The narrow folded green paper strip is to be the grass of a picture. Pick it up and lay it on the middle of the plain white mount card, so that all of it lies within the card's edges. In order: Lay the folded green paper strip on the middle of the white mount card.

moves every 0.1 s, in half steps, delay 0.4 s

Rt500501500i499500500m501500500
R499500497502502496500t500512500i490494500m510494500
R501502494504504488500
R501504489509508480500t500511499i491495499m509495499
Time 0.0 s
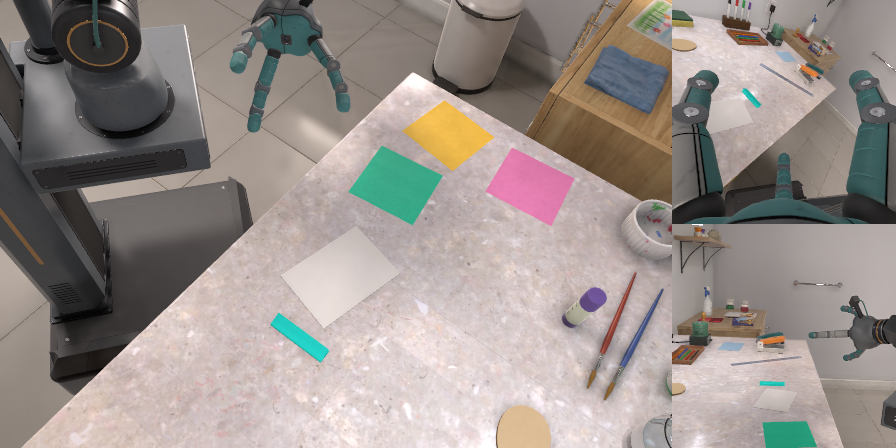C557 R489627379495524403400504506142t500418647i571541647m429541647e456543430

R501506485512512470500t500507499i491495499m509495499
R499506481516516463500t500506500i490495500m510495500
R500508479516516461500t500505500i490494500m510494500
R500508479516518458500t500505500i489494500m511494500
R500510479516518458500t500507500i490494500m510494500
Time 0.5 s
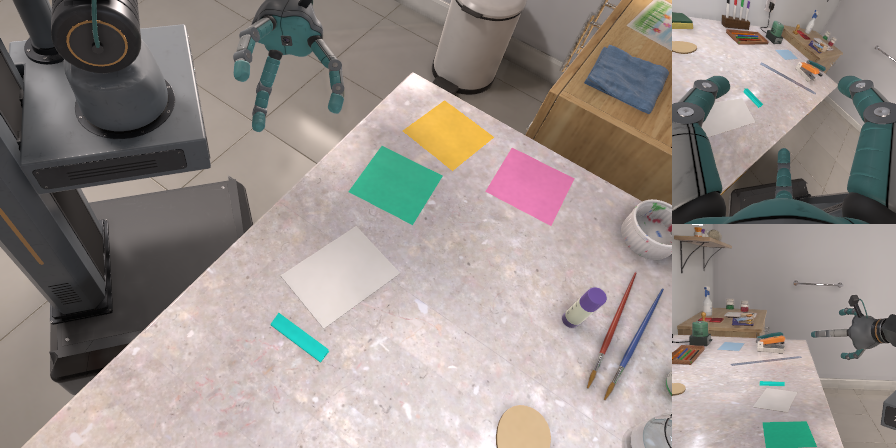C557 R489628378494527404401511509121t500431647i560534647m440534647e454542429

R500510479515520460500t500508500i490494500m510494500
R500508479515522460500t500509500i490494500m510494500
R500508479515522460500t500509500i496497500m504497500
R500508479515522460500t500509500i496497500m504497500
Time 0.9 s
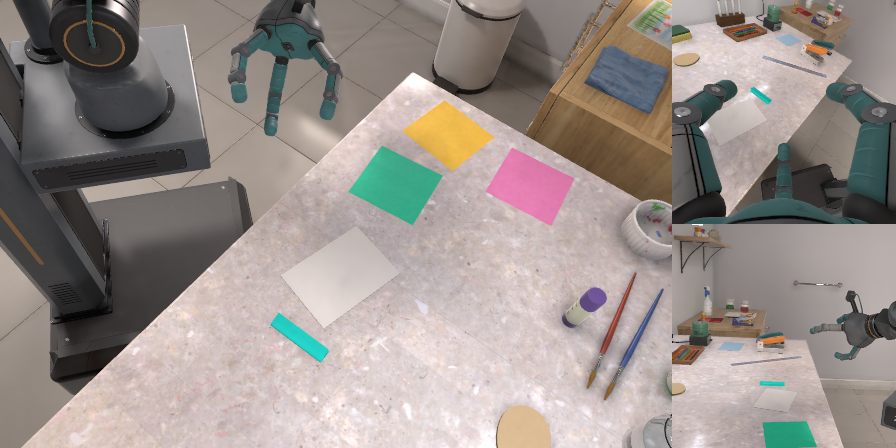C557 R489630375492538408408532521098t500438646i547527647m453527647e450540425

R500508479515522460500t500510500
R500510479514524462500t500501500i495497499m505497499
R500510479514524462500t500504499i490495498m510495498
R499510481512526461500t500502500i498499500m502499500
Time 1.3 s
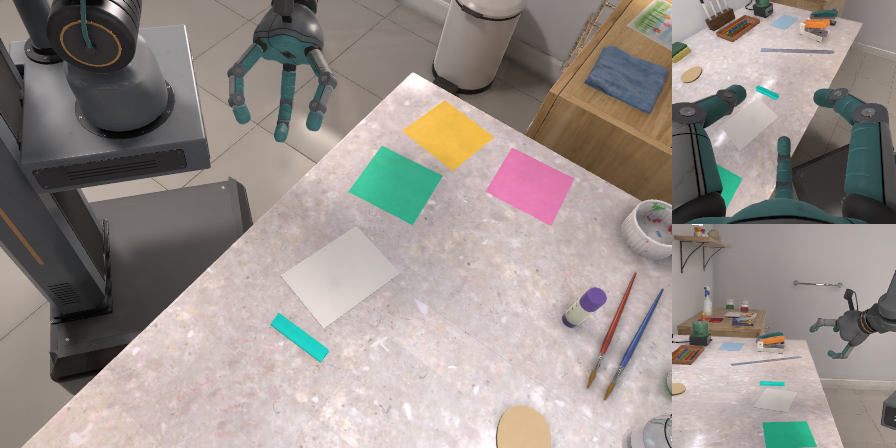C557 R489631371491547412421550535076t500449647i538522647m462522647e446539423

R499508481512526461500t500507500i496498500m504498500
R500508479512526461500t500503500i505503501m495503501
R500508479511528463500
R500510479511528463500t500499500
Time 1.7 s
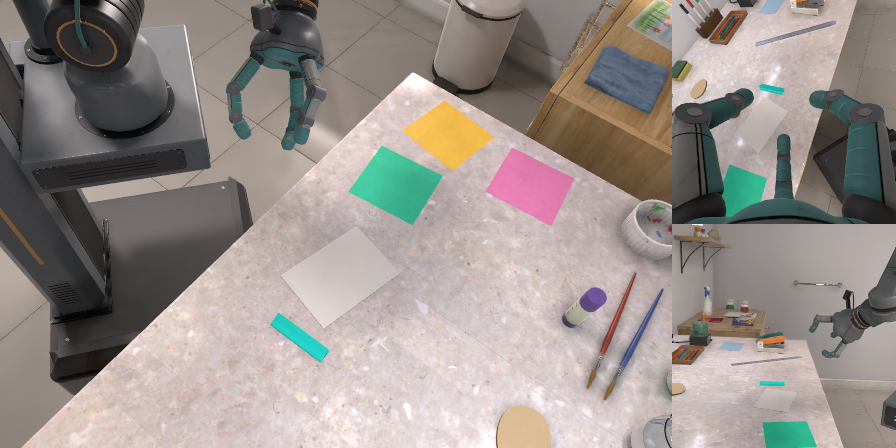C557 R489634368491556418440562550062t500455646i531518645m469518645e443538420

R502510480511528463500
R500510479511528463500
R500510479510528465500
R500510479512530465500
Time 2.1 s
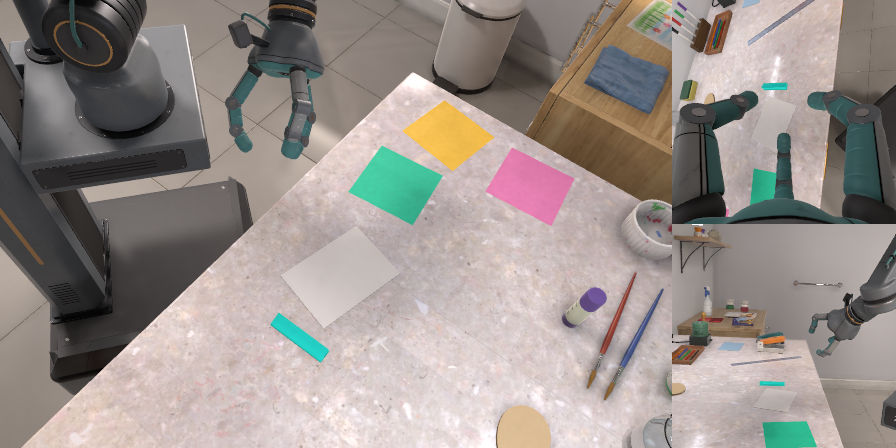C557 R489635365491564423464570562064t500459646i534520646m466520646e441538419

R500510479512530465500
R500510479510532465500
R499508481510532465500
R501508482510532465500
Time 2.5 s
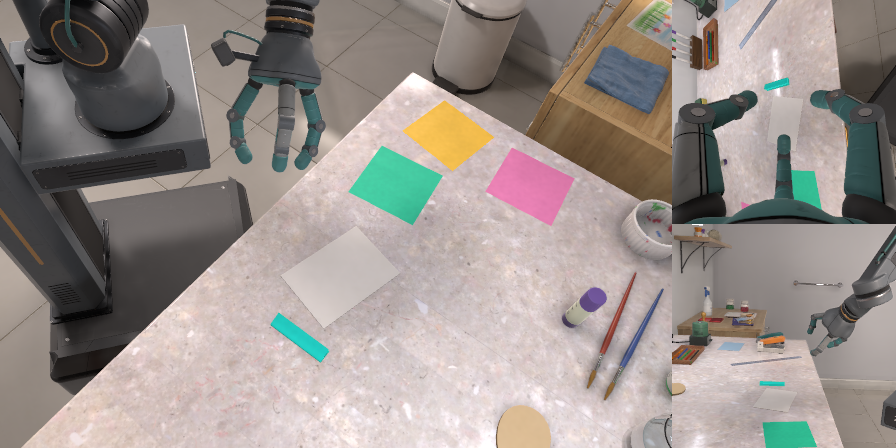C557 R489637362493570429490570570066t500459646i536520646m464520646e439537417

R502510480510532465500
R500510479511532467500
R500512479511532467500
R500510479511532467500
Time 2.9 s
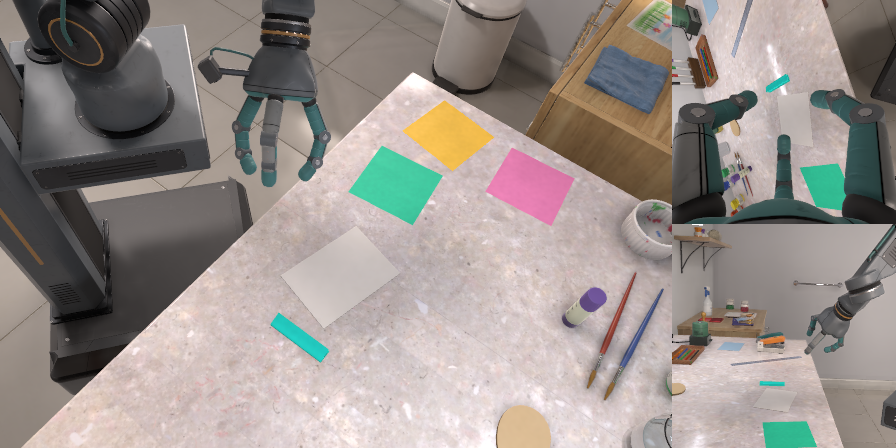C557 R489639359496576435517565574066t500459646i536520646m464520646e437537416

R500510479509532466500
R500510479511532467500
R499510481510534469500
R501510482510534469500
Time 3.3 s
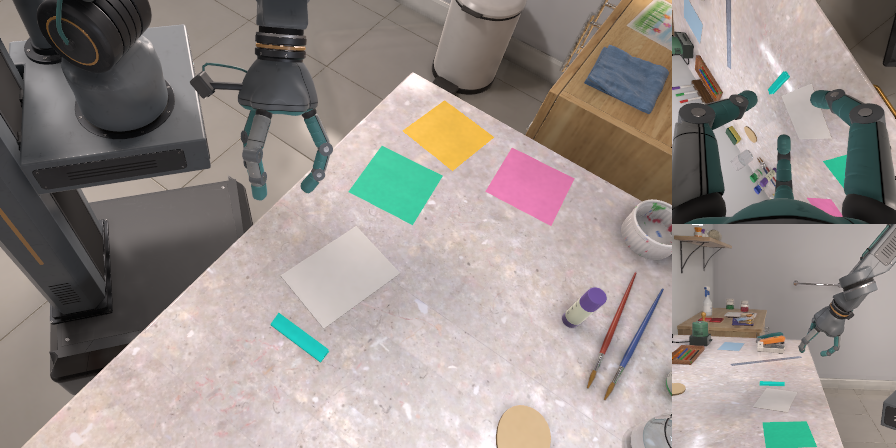C557 R489641355499580440543554572066t500459646i536520646m464520646e436537414

R501512482510534469500
R501512482510534469500
R499512481510534469500
R500510479510534469500
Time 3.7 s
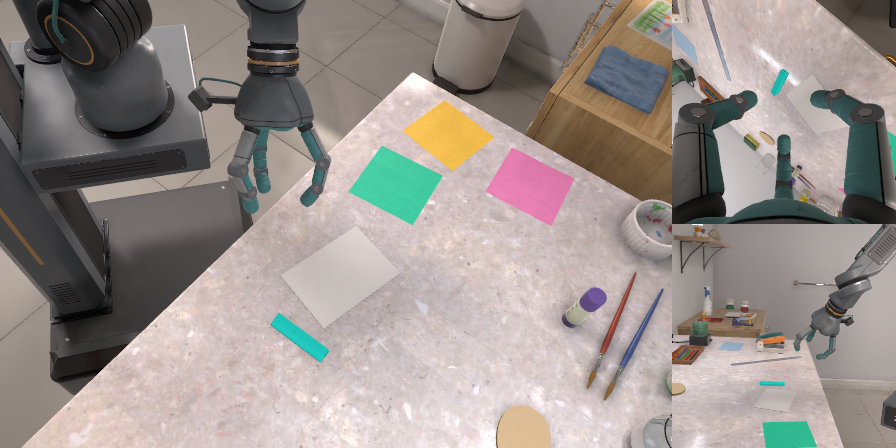C557 R489643352503583445566540564066t500459646i536520646m464520646e436537413

R500510479512534470500
R502510480512534470500
R501510482512534470500
R501512482512534470500
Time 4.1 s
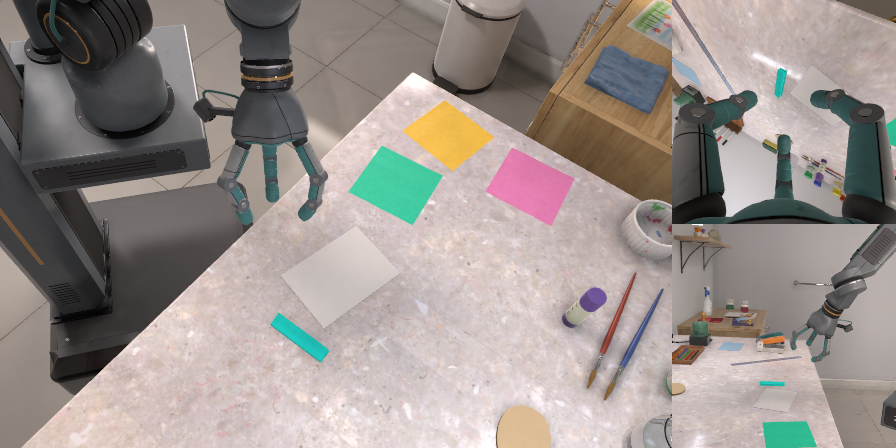C557 R489646349508585448583523551066t500459646i536521646m464520646e436537411

R499512481512534470500
R499512481512536470500
R501512482512536470500
R501512482513536473500
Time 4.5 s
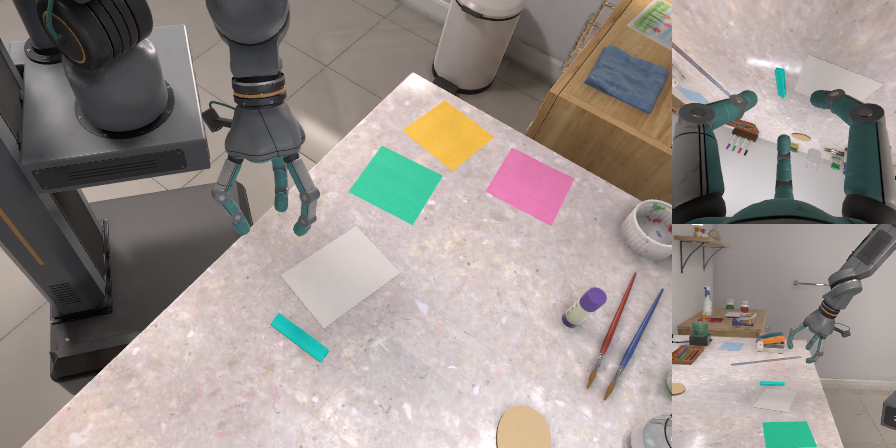C557 R489647346513587452594504534066t500459646i536521646m464520646e436538409

R502512480513534473500
R502512480513534473500
R501512482513534471500
R501512482513534471500
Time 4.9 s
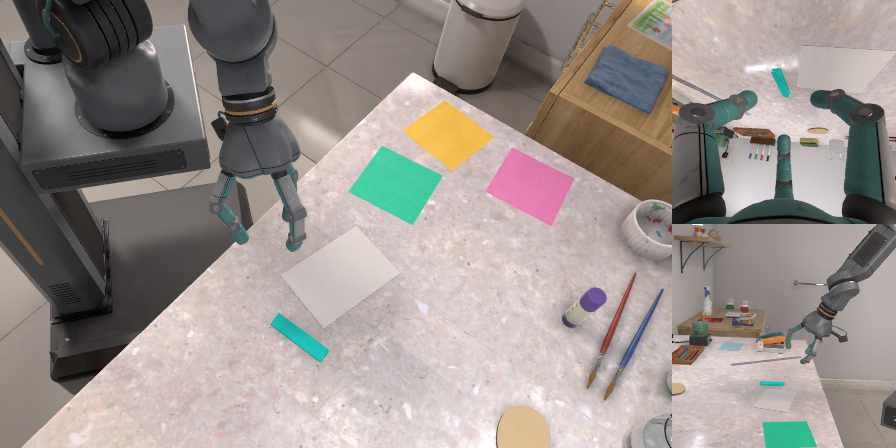C557 R489650343519587455598485513066t500459646i536521646m464520646e437538406

R501512482513534473500
R501512482513534473500
R502512483514534474500
R501512482514534474500
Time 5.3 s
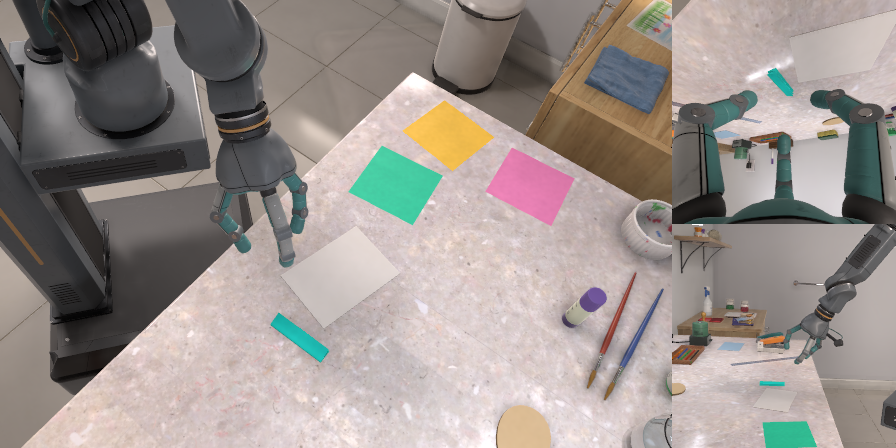C557 R489652340524587457595470492066t500459646i536521646m464520646e438539403

R502512483514534474500
R502512483514534474500
R502514483515534472500
R502514483514534474500
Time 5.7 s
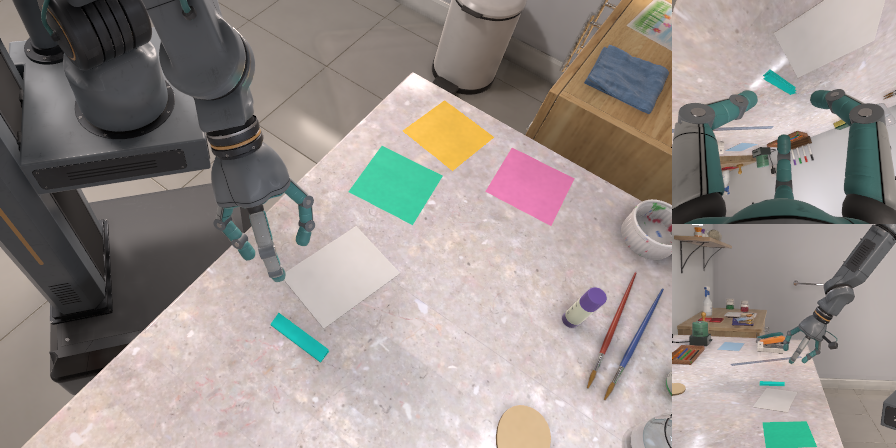C557 R490654337530586459585457471066t500459646i536521646m464520646e439540400

R502514483514534474500
R502514483516532475500
R502514483516532475500
R504514484517532473500
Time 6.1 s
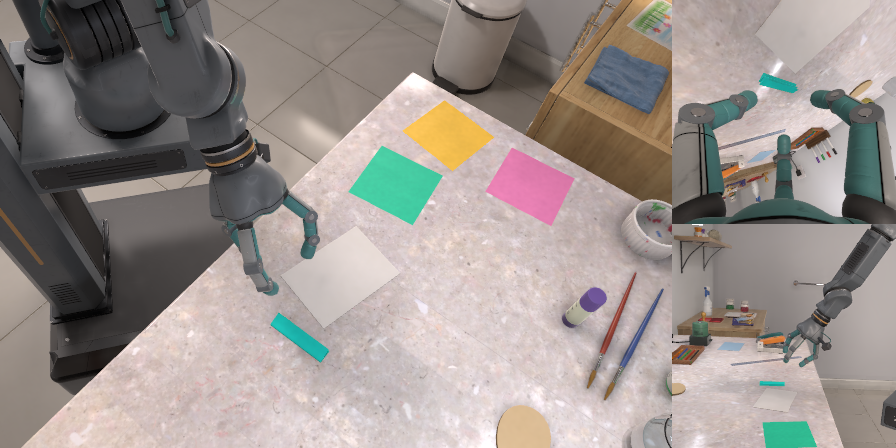C557 R490657333536584460567447449066t500459646i536521646m464520646e440541396

R503514486517532473500
R503514486516532475500
R503514486516532475500
R506516485516532475500
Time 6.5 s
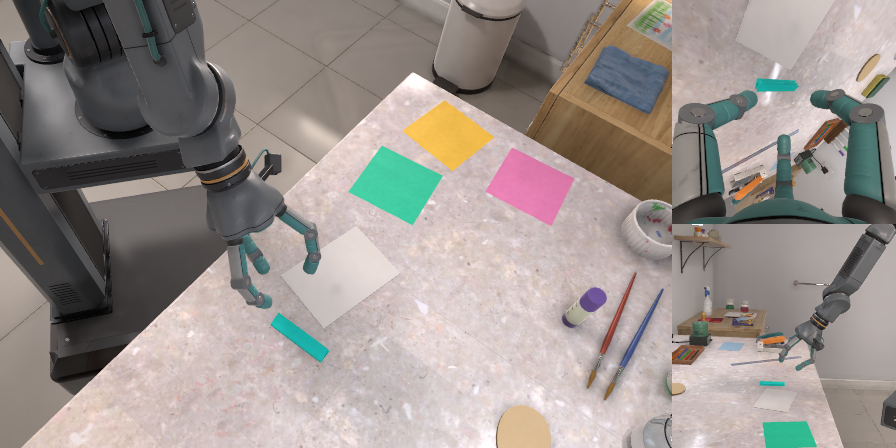C557 R491659331540583460550444434066t500459646i536521646m464520646e441542391

R506516485516530475500
R507516488516530475500
R507516488518528476500
R507516488518528476500
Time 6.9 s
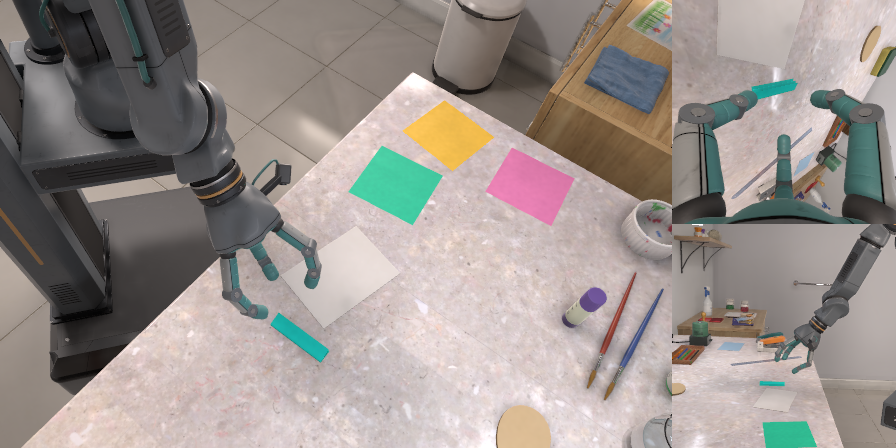C557 R492662328545580460528445421066t500459646i536521646m464520646e442544387

R507514488518526476500
R507514490514526478500
R507512492513522480500
R506510494511518483500
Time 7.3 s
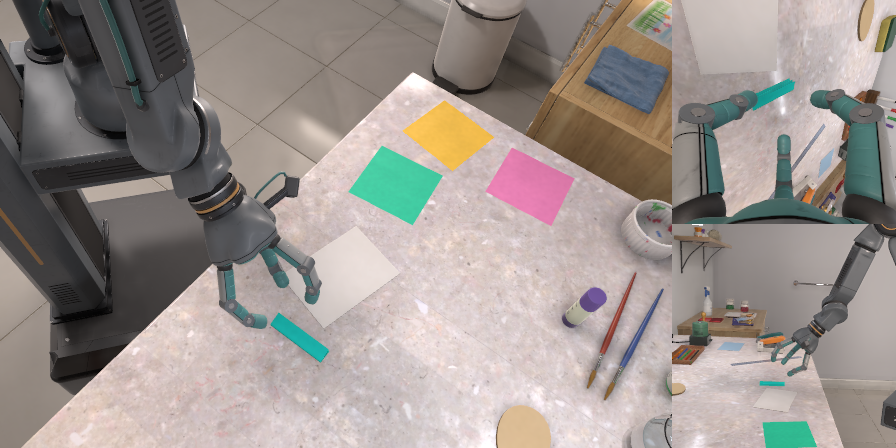C557 R493665326550577460506451413066t500459646i536521646m464520646e443547382

R505508496509514487500
R504506497507510492500
R503504499505506496500
hold
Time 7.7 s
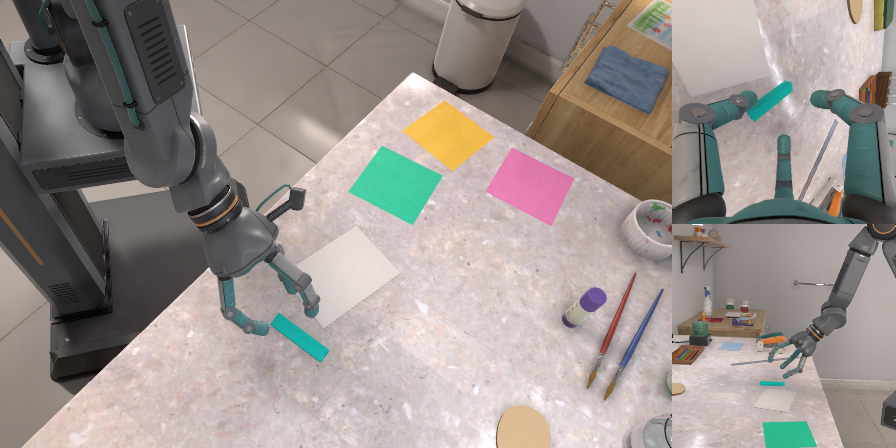C557 R494667324554574459487459410066t500459646i536521646m464520646e445549378

hold
hold
R507506495t500507500i494497500m506497500
R513514489t500511500i490494500m510494500
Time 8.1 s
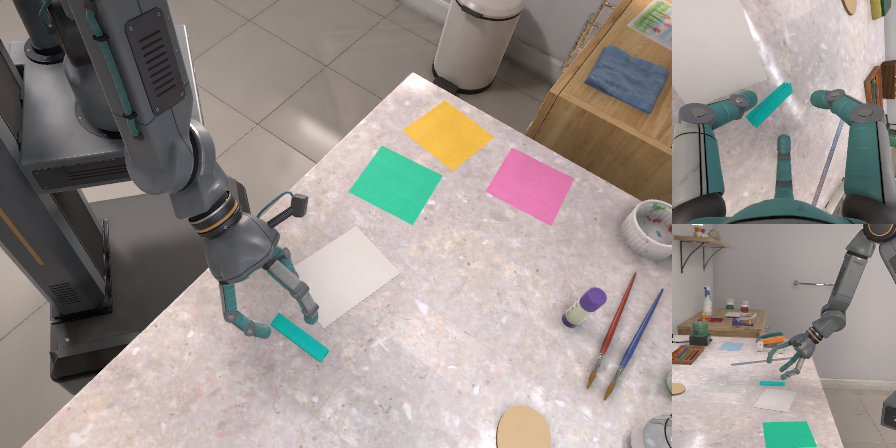C557 R495668324555573459480464409066t500459646i536521646m464520646e445550376

R520522484t500511500i490494500m510494500
R520528484t500501500i498499500m502499500
R518530484501498498500t500501500i498499500m502499500
R514530487
